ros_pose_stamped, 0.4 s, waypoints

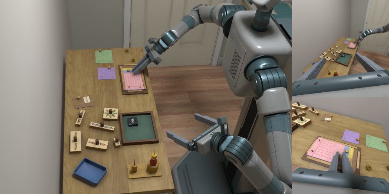R 506 -335 36, 68 13 -72, 18 -98 0, 15. L 409 339 328, 45 -79 -40, -85 -52 5, 128. Base. Camera 719 1203 1319, -13 -71 -69, -99 13 6
right_pose: {position: {x: 0.5064, y: -0.3351, z: 0.0363}, orientation: {x: -0.924, y: -0.085, z: -0.371, w: 0.034}}
right_gripper: {position: 0.0147}
left_pose: {position: {x: 0.4091, y: 0.3387, z: 0.3277}, orientation: {x: 0.736, y: -0.399, z: 0.465, w: 0.288}}
left_gripper: {position: 0.1280}
base: {forward: 0.0000, left: 0.0000, turn_left: 0.000}

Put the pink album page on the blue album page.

right_pose: {position: {x: 0.5063, y: -0.3348, z: 0.0354}, orientation: {x: -0.923, y: -0.089, z: -0.372, w: 0.035}}
right_gripper: {position: 0.0297}
left_pose: {position: {x: 0.4083, y: 0.3382, z: 0.3281}, orientation: {x: 0.736, y: -0.399, z: 0.465, w: 0.287}}
base: {forward: 0.0000, left: 0.0004, turn_left: 0.000}
